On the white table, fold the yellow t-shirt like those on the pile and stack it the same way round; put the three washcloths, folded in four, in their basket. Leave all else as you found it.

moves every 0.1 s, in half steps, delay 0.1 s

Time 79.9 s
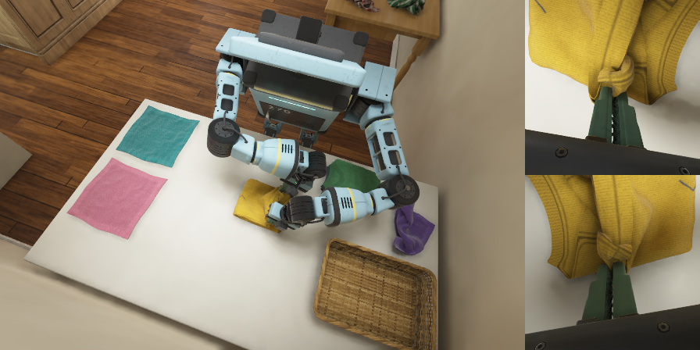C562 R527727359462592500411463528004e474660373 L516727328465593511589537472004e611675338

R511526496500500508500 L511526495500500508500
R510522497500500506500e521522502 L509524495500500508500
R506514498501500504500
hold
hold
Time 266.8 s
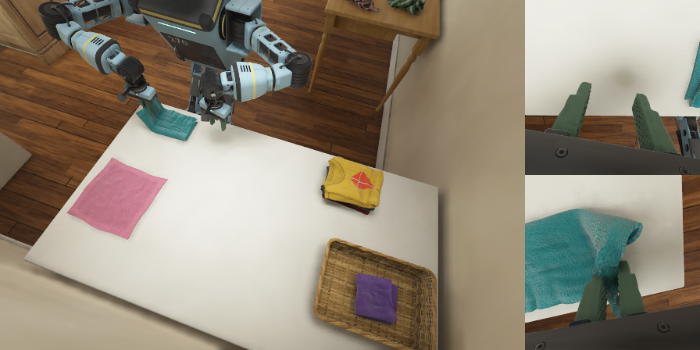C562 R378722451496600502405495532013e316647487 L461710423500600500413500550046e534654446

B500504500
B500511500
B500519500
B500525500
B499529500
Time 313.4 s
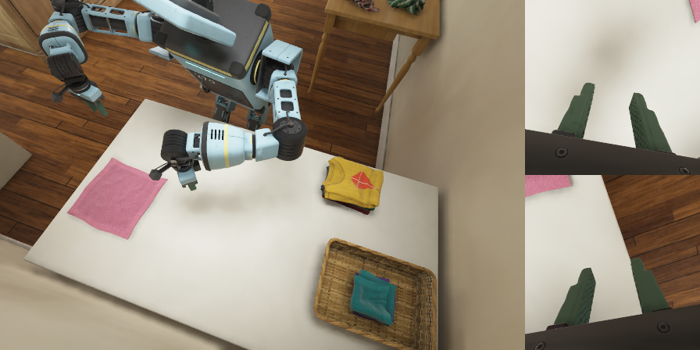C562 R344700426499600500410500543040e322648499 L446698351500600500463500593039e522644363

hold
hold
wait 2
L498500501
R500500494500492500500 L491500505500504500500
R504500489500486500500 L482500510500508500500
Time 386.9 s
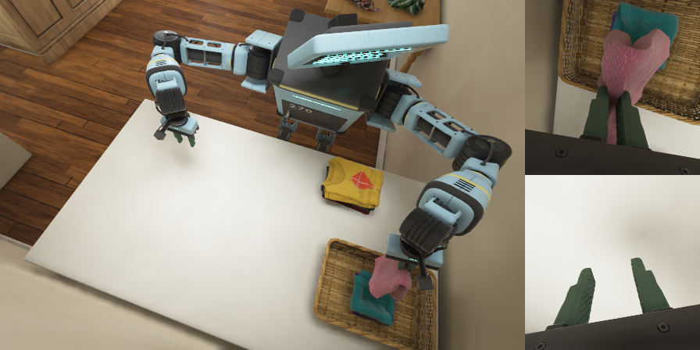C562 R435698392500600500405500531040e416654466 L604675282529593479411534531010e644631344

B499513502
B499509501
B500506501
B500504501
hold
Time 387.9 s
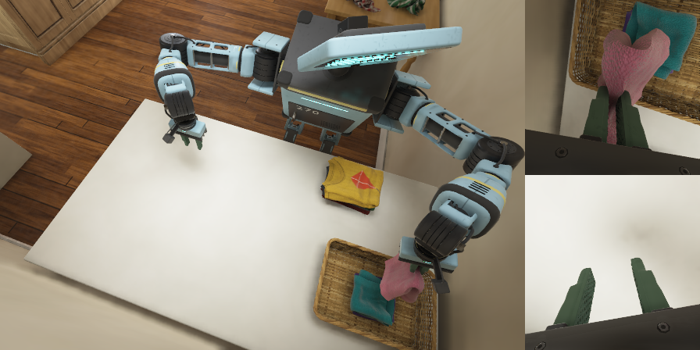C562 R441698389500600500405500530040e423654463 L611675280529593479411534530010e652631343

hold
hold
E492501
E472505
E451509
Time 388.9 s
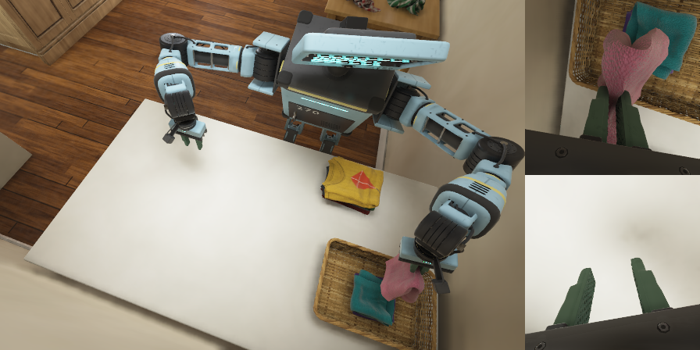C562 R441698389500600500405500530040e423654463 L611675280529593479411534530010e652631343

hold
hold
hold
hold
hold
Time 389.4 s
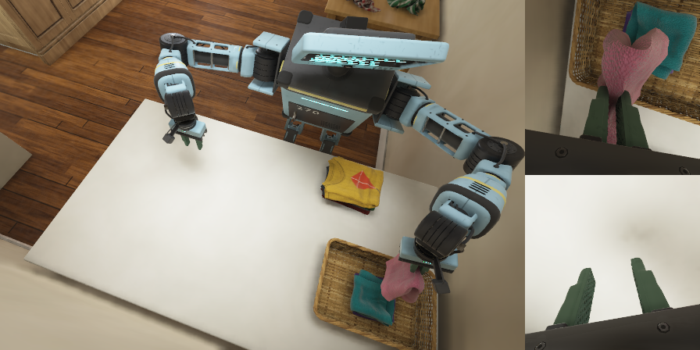C562 R441698389500600500405500530040e423654463 L611675280529593479411534530010e652631343

hold
hold
hold
hold
hold
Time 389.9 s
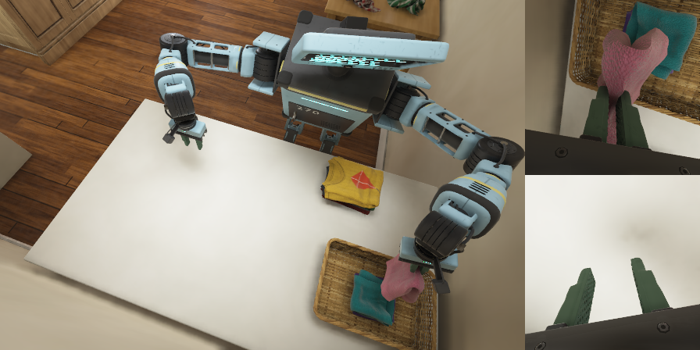C562 R441698389500600500405500530040e423654463 L611675280529593479411534530010e652631343

hold
hold
hold
hold
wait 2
L506504490500498496500
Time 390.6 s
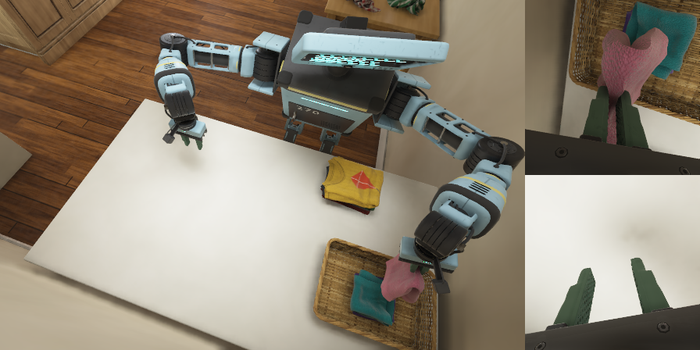C562 R441698389500600500405500530040e423654463 L611675280529593479411534530010e652631343

L509506480500498492500
L513510474498498488500
L513512472498498488500
L513514472498498486500
L513516472498498486500
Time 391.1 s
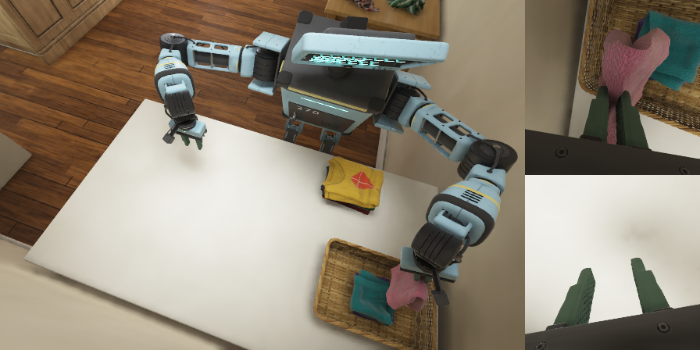C562 R441698389500600500405500530040e423654463 L614678274537590479414542528010e648632342

L515518472498498484500
L515520472498498484500
L511522474496500486500
L509524474496500488500
L511526476496500488500
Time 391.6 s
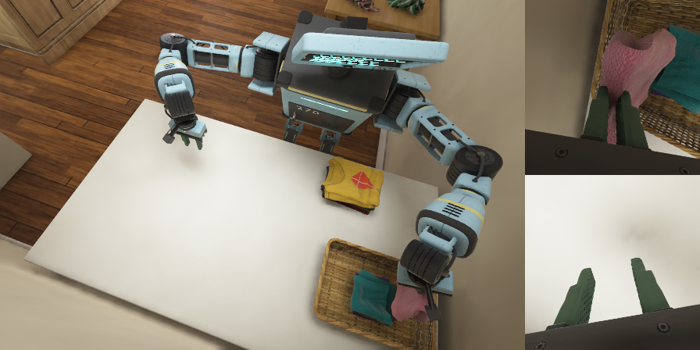C562 R441698389500600500405500530040e423654463 L618683267550584477420554526010e640636339

L509528480496500488500
L507526482496500490500
L508528484498500492500
L506526486498500492500
L504522490496500492500
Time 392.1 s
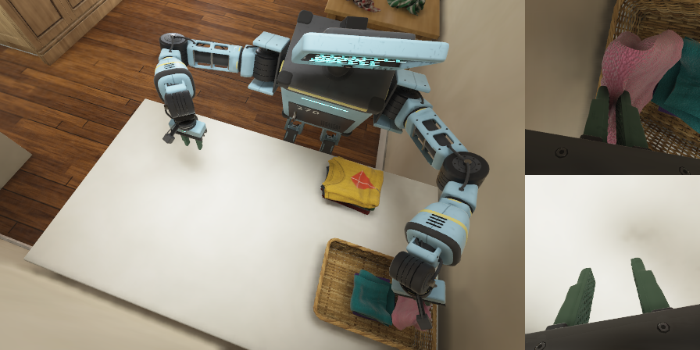C562 R441698389500600500405500530040e423654463 L620691262557578475425562525010e636640337

L502512494
L500504498500500498500
L500500500
hold
hold
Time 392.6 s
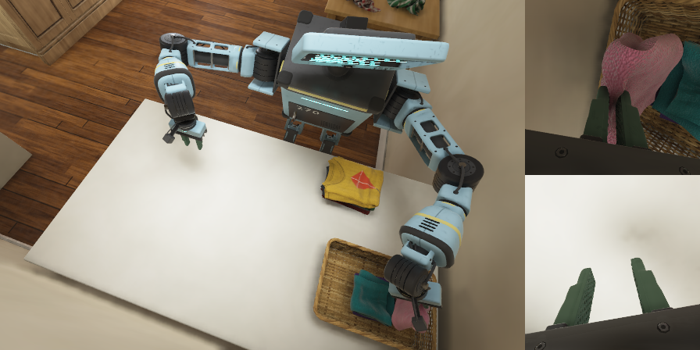C562 R441698389500600500405500530040e423654463 L621693261559576474427564524010e634642336

hold
hold
hold
hold
hold
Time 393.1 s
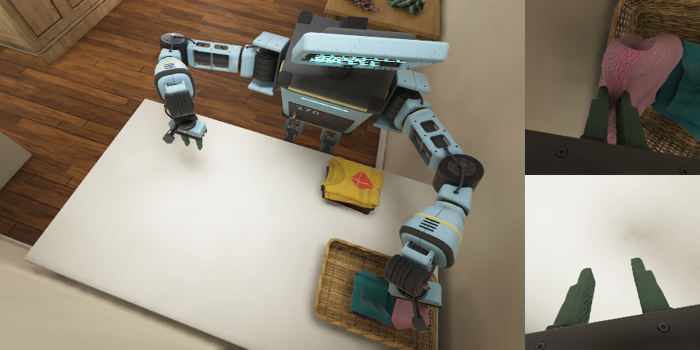C562 R441698389500600500405500530040e423654463 L621693261559576474427564524010e634642336

hold
hold
hold
hold
L504508498e498498500
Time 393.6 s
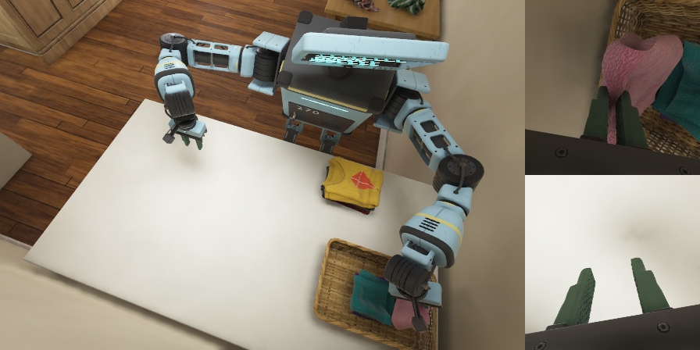C562 R441698389500600500405500530040e423654463 L621693261559576474427564524010e634642336

L506516494498502500500
L506520492496504500500
L506524492496502498500
L504522492496502498500
L500518494496504500500
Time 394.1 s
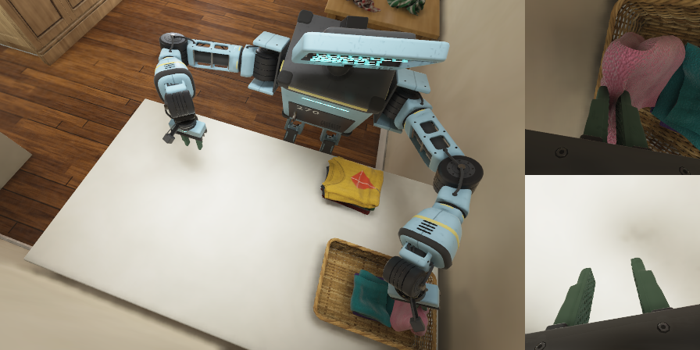C562 R441698389500600500405500530040e423653463 L622698259559575471428565524010e635644336

L500514496496504500500
L500512498496502498500
L494508500
L486504502
L478502507
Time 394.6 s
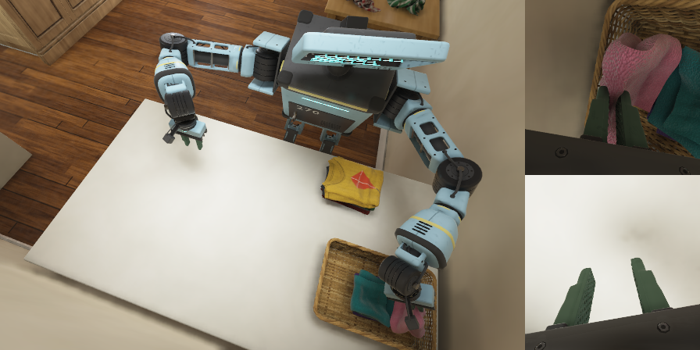C562 R441698389500600500405500530040e423653463 L621701258559574468429566523010e635646336

L474502509500500498500
L470502509
L468502509498500498500
L472504509
L476506509500500498500
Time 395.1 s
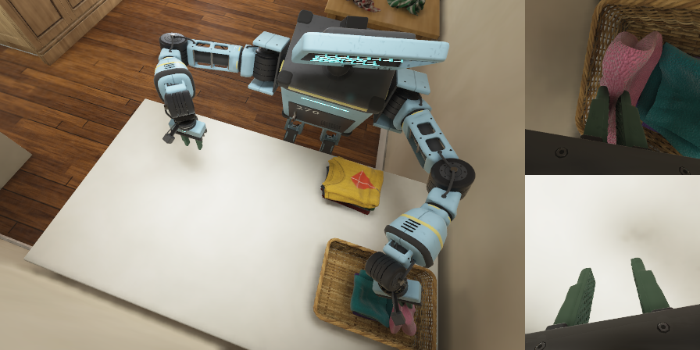C562 R441698389500600500405500530040e423653463 L613702261560574468430567523009e631646335

L478506509502498498500e476498499
L478506507
L478504507
L482504507500500498500
L482506507
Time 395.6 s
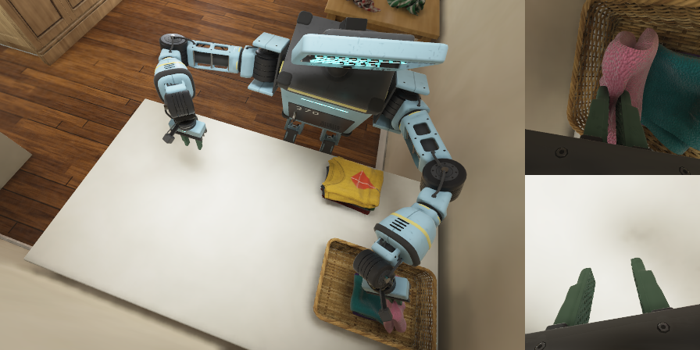C562 R441698389500600500405500530040e423654463 L608703263561573469430568523009e626646335

L482506505
L484506504500498500500
L488506504
L492502504
hold
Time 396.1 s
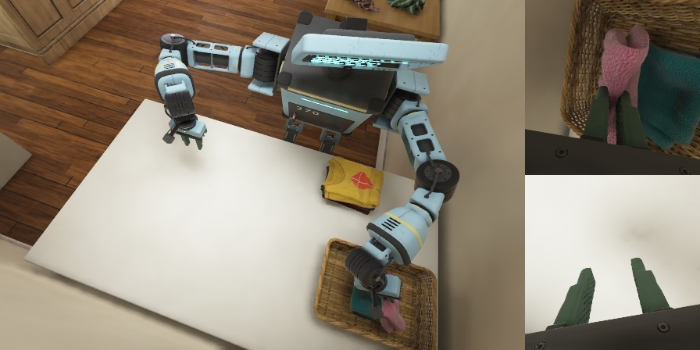C562 R441698389500600500405500530040e423654463 L603705264561573469430568522009e622648335

L500500500
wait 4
L494504502
L488508504502500498500
L484510504
L484512504
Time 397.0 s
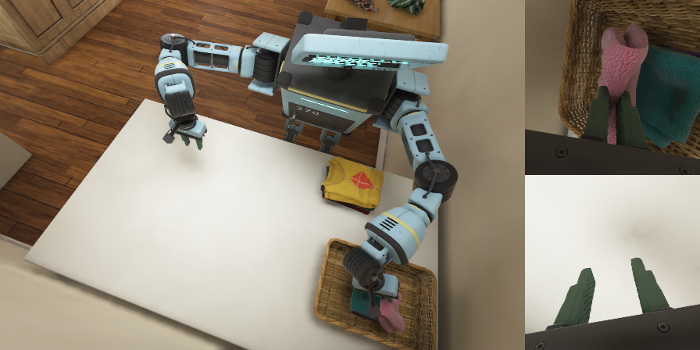C562 R441698389500600500405500530040e423654463 L602706264561573470430568523009e621649335

L484514504
L484516504500498500500
L484518504
L484518506
L486518506502500500500
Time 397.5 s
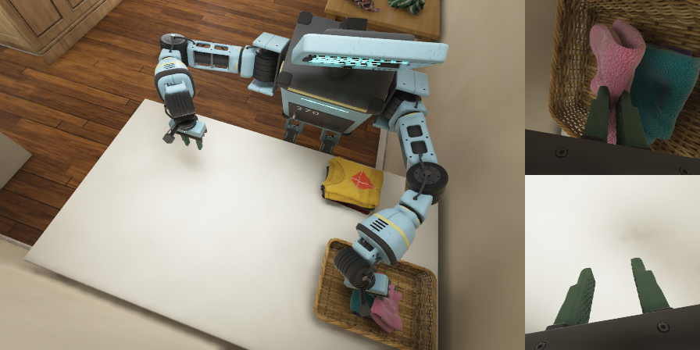C562 R441698389500600500405500530040e423654463 L598710266562573471430568522009e617651335

L488520504
L488522502502498498500
L488522504
L490522504
L492520502
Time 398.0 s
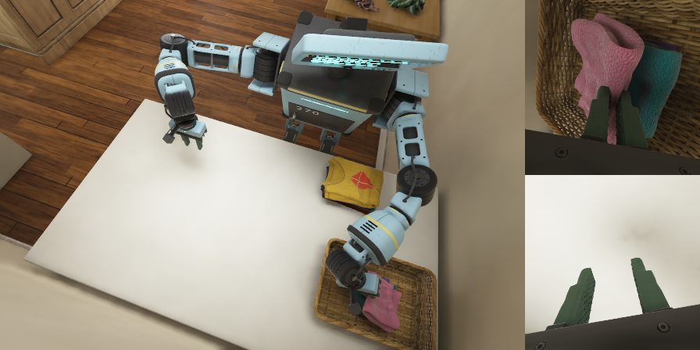C562 R441698389500600500405500530040e423654463 L594716267563573472431568523009e613656335

L492520502
L494520504500498500500
L496518502
L498516502502500500500e488504502
L498510502
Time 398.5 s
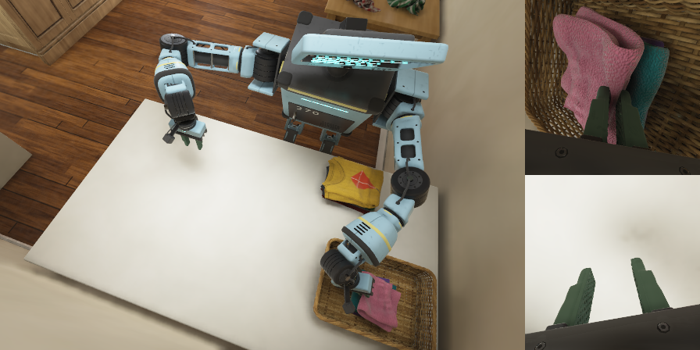C562 R441698389500600500405500530040e423654463 L592721268563573473430568522009e610659335

L498502500500500500500
hold
hold
hold
hold
L498498500500500500510
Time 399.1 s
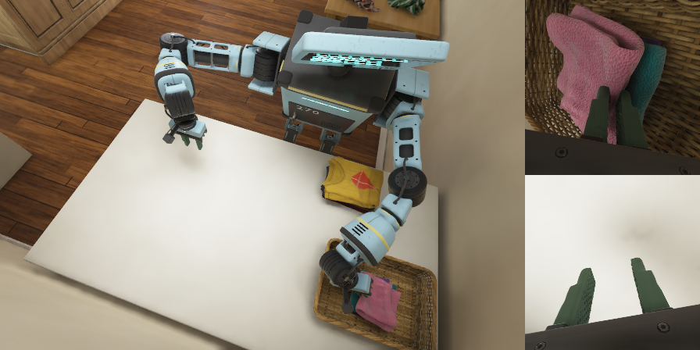C562 R441698389500600500405500530040e423653463 L592722268563573473431568523009e609659336

L496496502500500500513
L494494502
L496496502500500500506
L496496500
L496496500500500500506
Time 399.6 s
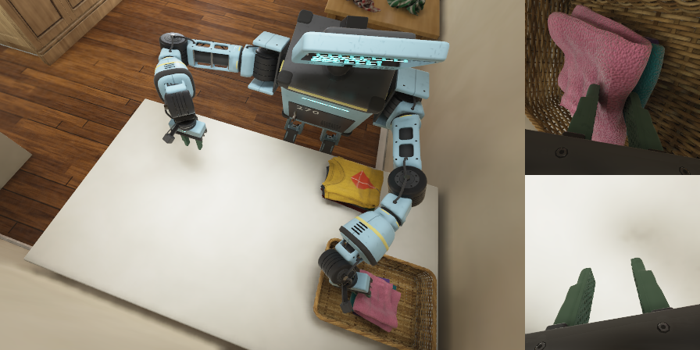C562 R441698389500600500405500530040e423653463 L591721268563573473431568523029e609659336

L494494502
L492494502
L486492504
L480490507
L476486509
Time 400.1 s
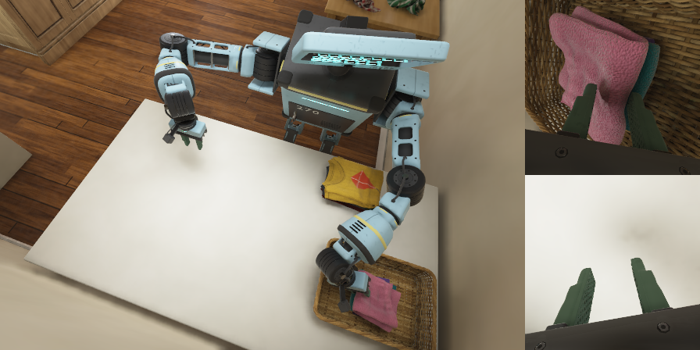C562 R441698389500600500405500530040e423653463 L589719269563573473431568523034e607658336

L476484509500500500503
L478480509500500502500
L480476509502500506500
L482472509502500508500
L484468510504500510500
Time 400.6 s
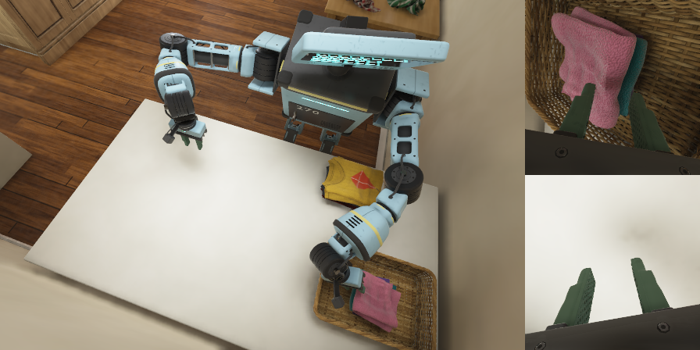C562 R441698389500600500405500530040e423653463 L582714271561575474429566524037e604656337

L486466512504500510500
L486462512504500512500
L486462514504500512500
L484462514504500512500
L483468519504500510500
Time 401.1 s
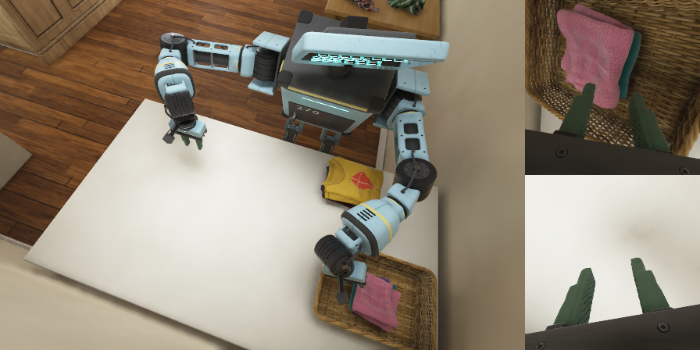C562 R441698389500600500405500530040e423653463 L578703275551583477422556526037e609648336

L481470521504500510500e508476502
L481468521502500512500e512472502
L481468523502500512500
L481468525504500512500
L481474527504500510500
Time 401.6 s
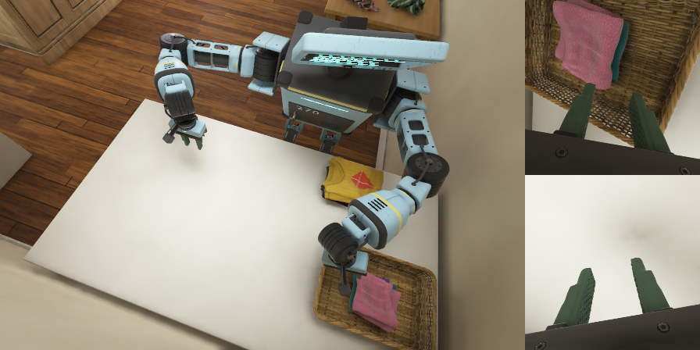C562 R441698389500600500405500530040e423654463 L573695280543588479417548528037e611643337

L481474529504500510500
L481474531504500510500
L481474531504498510500
L481476531504500510503
L481478531504500510500
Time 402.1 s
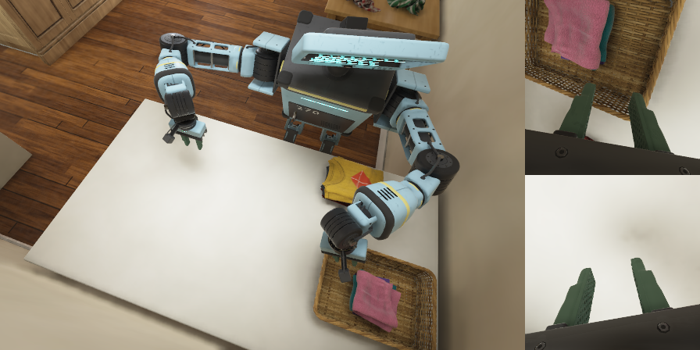C562 R441698389500600500405500530040e423654463 L568688288535592482412538529037e615639337

L481478531502500510500
L481480531502500508500
L483482531504500508500e506486504
L485486528504500508500e508486504
L485486526502500508500
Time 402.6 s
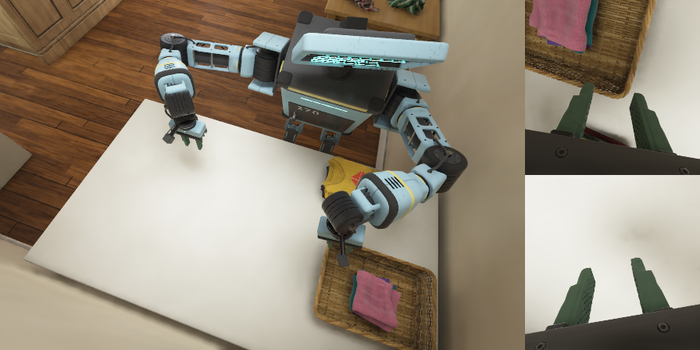C562 R441698389500600500405500530040e423654463 L563683297527595485409530530040e617636338

L485488526502500508500
L487492524502500506500
L492494516
hold
L500500500
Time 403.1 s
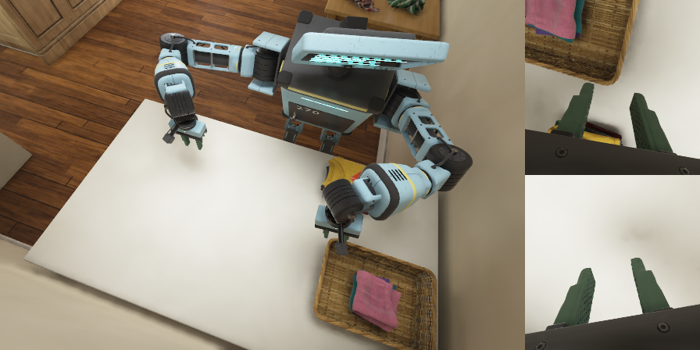C562 R441698390500600500405500530040e423654463 L559680302522597486408525530040e619634338

hold
L500500502500500502503
L504500514
L507498526502500504504
L509496534502500506500
L511498540502500508505
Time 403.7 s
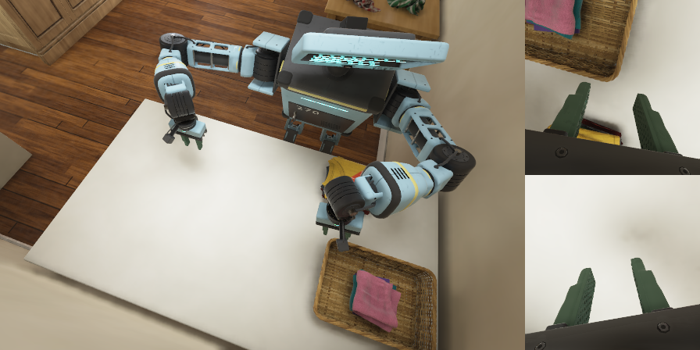C562 R441698389500600500405500530040e423654463 L560680305520597487408523530048e621634338

L511498544502500508500
L511498546500500508505e536494503
L513498548500500508500e536490505
L513498550502500508505
L514496552502500508500
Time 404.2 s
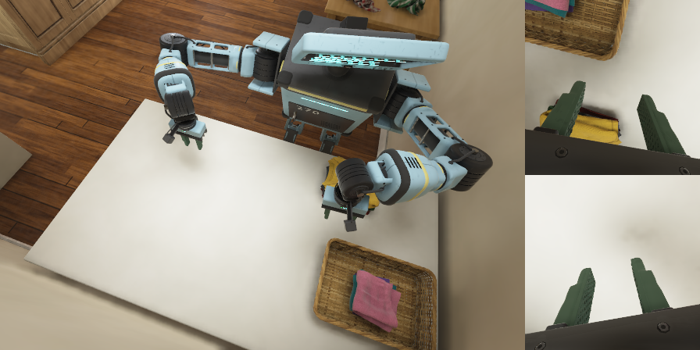C562 R441698389500600500405500530040e423654463 L564679319512598487406515531062e633633339

L514498552502500508506
L514496552502500508500
L513496550502500508504
L511496548502500508500
L511498548502500508504
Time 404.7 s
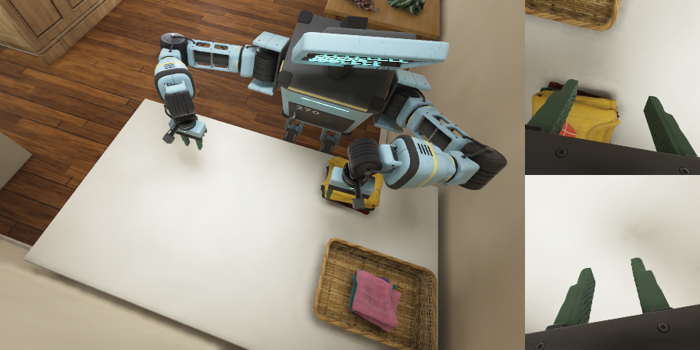C562 R441698389500600500405500530040e423654463 L567678333504599489405507531072e642633340

L511498544502500506500
L511498540502500506504
L509498536502500506500e520494507
L509498532502500506500
L505500518
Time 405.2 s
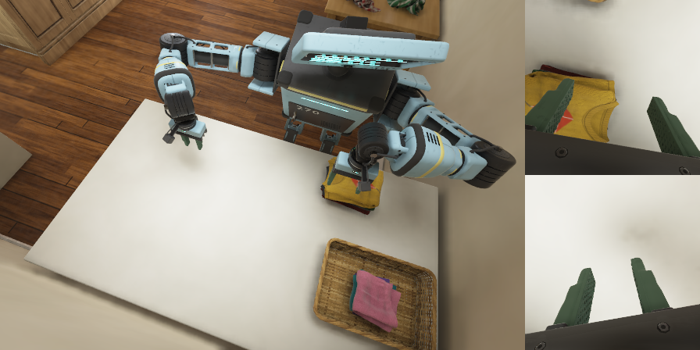C562 R441698389500600500405500530040e423654463 L570678343498599490405501531080e647633341

hold
L500500500
hold
hold
hold
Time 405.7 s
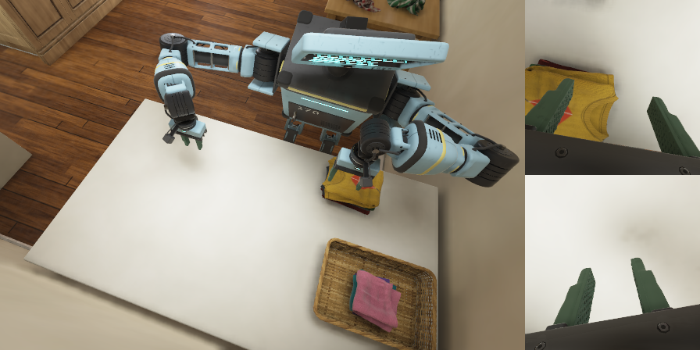C562 R441698389500600500405500530040e423654463 L570678345497600491405500531080e648632342

hold
hold
hold
hold
hold
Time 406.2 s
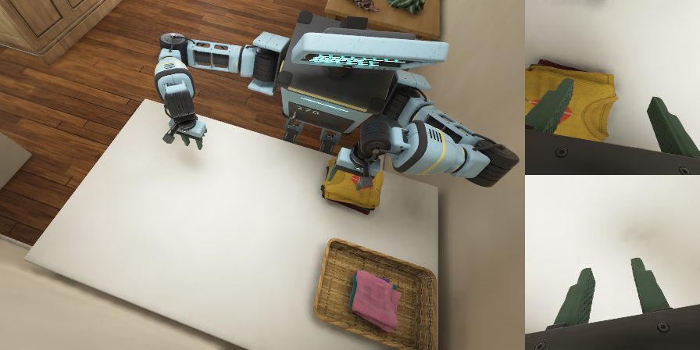C562 R441698389500600500405500530040e423654463 L570678345497600491405500531080e648632342

done
